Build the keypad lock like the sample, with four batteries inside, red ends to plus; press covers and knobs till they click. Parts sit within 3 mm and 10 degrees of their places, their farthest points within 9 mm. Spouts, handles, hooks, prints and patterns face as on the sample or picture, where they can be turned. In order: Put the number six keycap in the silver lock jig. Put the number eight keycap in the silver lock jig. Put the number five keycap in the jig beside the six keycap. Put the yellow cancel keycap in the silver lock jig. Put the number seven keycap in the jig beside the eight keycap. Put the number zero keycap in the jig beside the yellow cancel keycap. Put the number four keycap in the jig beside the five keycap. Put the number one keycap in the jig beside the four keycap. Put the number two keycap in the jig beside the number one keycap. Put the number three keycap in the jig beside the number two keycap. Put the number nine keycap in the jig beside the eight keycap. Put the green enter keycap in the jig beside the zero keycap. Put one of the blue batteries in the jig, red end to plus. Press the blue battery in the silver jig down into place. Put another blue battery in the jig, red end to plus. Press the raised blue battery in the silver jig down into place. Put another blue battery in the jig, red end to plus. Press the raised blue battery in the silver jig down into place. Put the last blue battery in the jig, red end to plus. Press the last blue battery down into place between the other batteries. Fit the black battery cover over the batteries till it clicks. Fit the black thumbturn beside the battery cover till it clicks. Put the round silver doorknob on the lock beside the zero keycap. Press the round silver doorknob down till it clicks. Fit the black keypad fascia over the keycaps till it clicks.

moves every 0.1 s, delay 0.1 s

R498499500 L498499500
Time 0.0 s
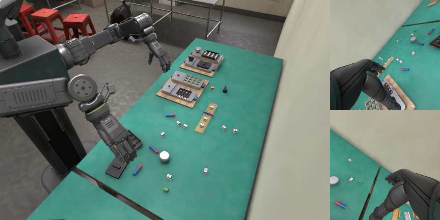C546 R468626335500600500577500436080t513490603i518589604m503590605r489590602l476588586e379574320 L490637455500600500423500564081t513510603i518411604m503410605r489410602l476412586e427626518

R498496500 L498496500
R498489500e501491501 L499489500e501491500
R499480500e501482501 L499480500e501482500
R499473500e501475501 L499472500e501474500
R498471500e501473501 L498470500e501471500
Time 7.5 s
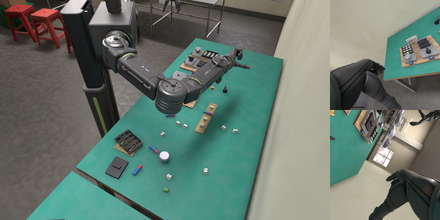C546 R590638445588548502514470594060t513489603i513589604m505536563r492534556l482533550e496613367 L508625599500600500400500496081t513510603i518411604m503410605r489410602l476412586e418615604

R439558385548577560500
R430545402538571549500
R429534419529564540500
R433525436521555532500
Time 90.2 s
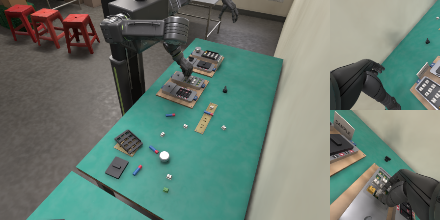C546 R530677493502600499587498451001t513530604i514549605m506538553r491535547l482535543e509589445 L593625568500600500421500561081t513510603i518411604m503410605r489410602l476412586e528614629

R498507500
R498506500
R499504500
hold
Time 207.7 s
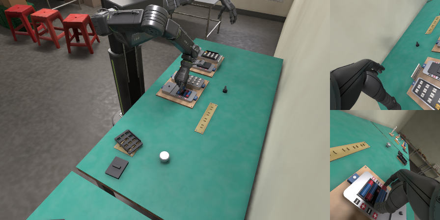C546 R523677464500600500453500412029t513510604i513566606m505538552r491536547l482535543e487584455 L590625564500600500431500572081t513510603i518411604m503410605r489410602l476412586e535615634

hold
hold
R499501499
R499502499
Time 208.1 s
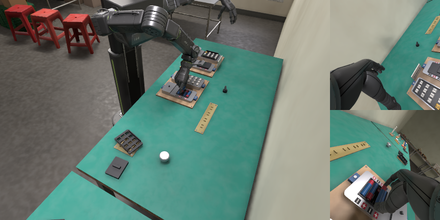C546 R523678464500600500453500412029t513510604i513566605m505538552r491536547l482535543e487584455 L590625564500600500431500572081t513510603i518411604m503410605r489410602l476412586e535615634

R499505499
R499507499
R499507500
R499506500
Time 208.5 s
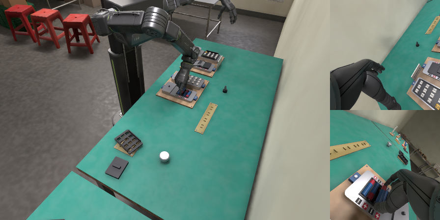C546 R523680464500600500453500412029t513510604i513566605m505538552r491536547l482535543e488585455 L590625564500600500431500572081t513510603i518411604m503410605r489410602l476412586e535615634

hold
hold
hold
R498500500
hold
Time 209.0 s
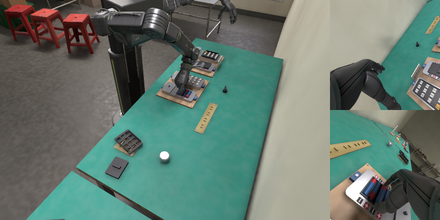C546 R523681464500600500453500412029t513510604i513566605m505538552r491536547l482535543e488586455 L590625564500600500431500572081t513510603i518411604m503410605r489410602l476412586e535615634

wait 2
Rt501509499i501491499
R499500500t500503500i500497500
Rt500499500i500501500
Rt500499500i500501500
R499499500t500498500i500502500
R499497500t500498500i500502500
R498493500502500499500t500496500i500504500e496500493
R499489501503500498500t500498500m500499503r500500501l500500501
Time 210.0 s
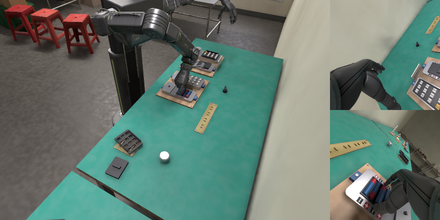C546 R523681464500600500453500412034t513507605i513570605m505538552r491536547l482535543e488586455 L590625564500600500431500572081t513510603i518411604m503410605r489410602l476412586e535615634

R501488505505500497500m500499505r500498505l500500503
R505489512505500497500i500501500m500500505r500499504l500499503
R509493520505500497500m500500505r501498504l501498505
R512497524505500497500m500500505r501498503l501498503
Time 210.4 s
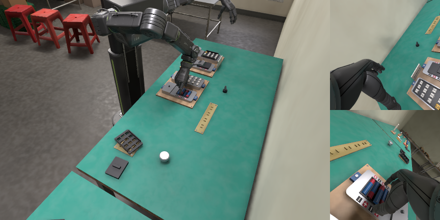C546 R524677466503600505453506412037t513505604i513572605m505537557r491535551l481534546e486585453 L590625564500600500431500572081t513510603i518411604m503410605r489410602l476412586e535615634

R509502519m500499504r500499503l500500501
R505506512l500500501
R501509504t500501500m500500501
R499510501r500500501e501511498
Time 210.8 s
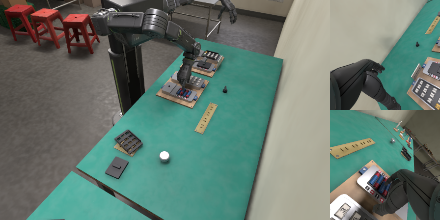C546 R528678471505600508453510412037t513505604i513573605m505536562r492533554l482533549e488587455 L590625564500600500431500572081t513510603i518411604m503410605r489410602l476412586e535614634

R499511500r500501501l500500501e501514497
R499511500
R499509501
R499509501
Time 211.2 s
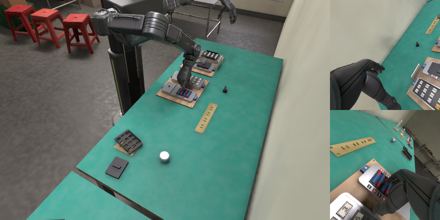C546 R528680471504600508453509412036t513506604i512573605m505537562r492534555l482533550e488589454 L590625564500600500431500572081t513510603i518411604m503410605r489410602l476412586e535615634

Rl501500500
Ri501498501
R498508500503500499500
hold
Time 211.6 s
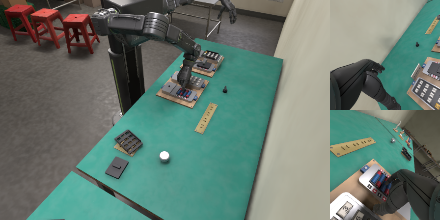C546 R528680472504600506453507412036t513506604i512574605m505537562r492534555l482533550e489590455 L590625564500600500431500572081t513510603i518411604m503410605r489410602l476412586e535614634

hold
R499503501t500498500i501500501
R499497501e498496498
R499491500e497489499
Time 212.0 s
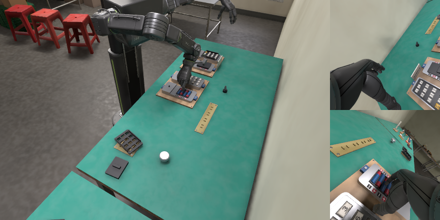C546 R528680472504600507453508412038t513505604i513574605m505537562r492534555l482533550e488589455 L590625564500600500431500572081t513510603i518411604m503410605r489410602l476412586e535615634

R499484500i501500501e496483500
R498474500i500501500e495476502
R498468501e494472504
R498466500e493470505
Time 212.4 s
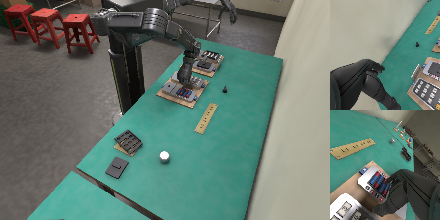C546 R528675472505599509453510412038t513504604i513574606m505537562r492534555l482533550e487585455 L590625564500600500431500572081t513510603i518411604m503410605r489410602l476412586e535615634

R498469500e494474505
R499478500e496482504
Re498491503
hold
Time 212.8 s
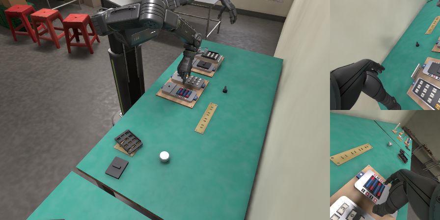C546 R528665472505599509453510412039t513504604i513575606m505537562r492534555l482533550e485576456 L590625564500600500431500572081t513510603i518411604m503410605r489410602l476412586e535614634

hold
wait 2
Ri500501500m500500501
Rt500497500i501504500m499501509
Rt500491500i504509500m499512529
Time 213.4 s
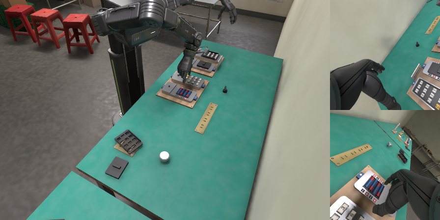C546 R528665472505599509453510412039t513504604i513575606m505537563r492534555l482533550e485576456 L590625564500600500431500572081t513510603i518411604m503410605r489410602l476412586e535615634

Rt500488499i505510499m499531538
Rt500489499i505509499m501548530
Ri503506499m501540513
hold
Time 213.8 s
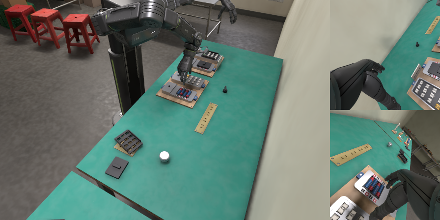C546 R528665472505599509453510412080t513490603i519589604m505581606r492534555l482533550e485576456 L590625564500600500431500572081t513510603i518411604m503410605r489410602l476412586e535615634

Rm500509499
hold
R498494500t500510501i500495501m500494500
R498483499t500515501i500489501m500488500e496486504
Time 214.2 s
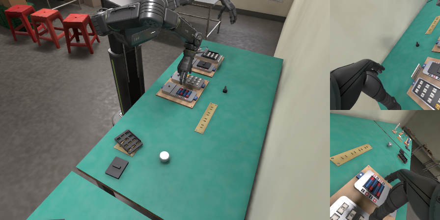C546 R528665472505599509453510412080t513490603i519588605m505589605r492534555l482533550e485576456 L590625564500600500431500572081t513510603i518411604m503410605r489410602l476412586e535615634

R493478491t500515501i500489500m500488500
R483479475t500512500m500488500
R473487460t500513500i501493499m500488500e472481476
R465496448t500513500i501489500m500488500e469481475
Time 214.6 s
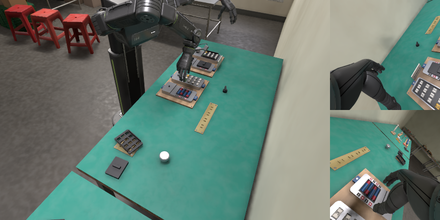C546 R524659466505599509454510412049t513510605i520574605m505571605r492534555l482533550e480569453 L590625564500600500431500572081t513510603i518411604m503410605r489410602l476412586e535615634

R462503443499500501500t500511500i500488500m500488500
R460506441t500503500i500488500m500495500
R460507441499499501500t500503500i500495500m500495500
R459507441499499501500t500499500i500498500m500499500e462496471
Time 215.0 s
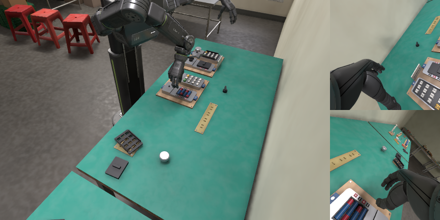C546 R512660448504600509454510412028t513519605i520560605m505561605r492534555l482533550e468565444 L590625564500600500431500572081t513510603i518411604m503410605r489410602l476412586e535615634

R459508440t500505499i500499499m500497499e462498473
R460508440498499501500t500502500i500497500m500498500e463499476
R460508440t500503500i500498500m500498500e460503475
R460508441498499501500t500507498i499496499m500496499r500500498l500500499e454512470
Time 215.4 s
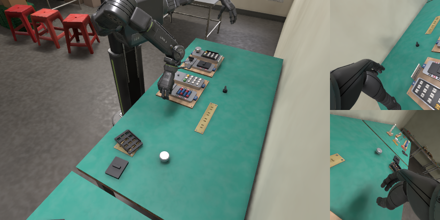C546 R500663429504600508455509411023t513522604i520558605m505558605r492534555l482533550e456565435 L590625564500600500431500572081t513510603i518411604m503410605r489410602l476412586e535615634

R460508441t500499500i500499500m501500500r500500501l500499500e448519468
R459508440498499500500r500500501l500500501e444525468
R459508440498499501500i500501501l500500501e444527473
R459508440498498501500e446527478
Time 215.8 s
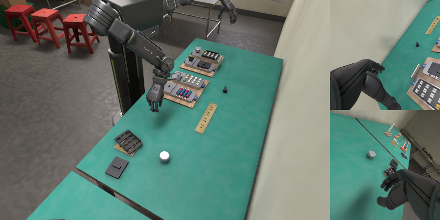C546 R488665410503600507456508411023t513522604i520557605m506558605r492534556l482533550e439571425 L590625564500600500431500572081t513510603i518411604m503410605r489410602l476412586e535615634

R460508440498498501500e449527483
R460508440497499501500e453526487
R460508440497499501500e455528490
R460508440497499501500e455531493
